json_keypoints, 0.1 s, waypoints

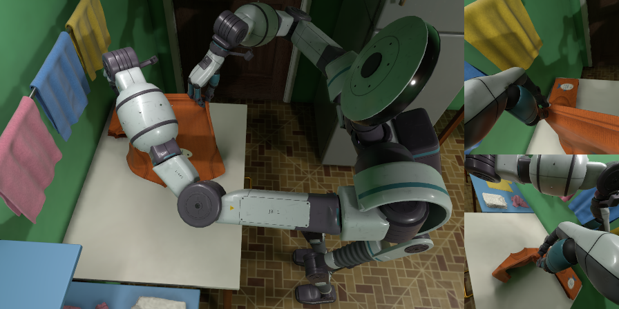R 580 -242 1120, 1 1 -100, 80 60 1, 0, tips 22 54 153, 30 74 154, 5 66 155. L 857 -246 1117, -1 0 -100, -69 72 0, 0, tips 23 -41 153, 33 -58 154, 6 -55 151. Base. Camera 469 601 1963, 1 -59 -81, -100 -4 1
{"right": {"points": [579.7, -242.6, 1239.5, 572.3, -247.8, 1119.4, 588.4, -235.9, 1119.6], "thumb": [22.1, 53.9, 152.7], "index": [30.4, 73.6, 154.0], "middle": [5.2, 65.8, 154.7]}, "left": {"points": [858.1, -245.7, 1236.7, 850.5, -238.9, 1116.7, 864.3, -253.4, 1116.7], "thumb": [22.6, -40.9, 153.0], "index": [32.5, -58.3, 153.6], "middle": [6.5, -54.9, 151.3]}, "base": [0.0, 0.0, 0.000]}

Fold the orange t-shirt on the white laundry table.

{"right": {"points": [577.1, -254.2, 1288.9, 569.5, -259.5, 1168.8, 585.7, -247.7, 1169.0], "thumb": [24.7, 78.3, 141.9], "index": [29.2, 58.5, 148.2], "middle": [6.5, 56.3, 150.4]}, "left": {"points": [855.7, -256.8, 1287.3, 848.1, -250.6, 1167.3, 861.9, -265.1, 1167.3], "thumb": [24.6, -67.2, 142.9], "index": [28.3, -43.0, 146.4], "middle": [6.8, -52.1, 149.8]}, "base": [0.1, -0.5, 0.000]}
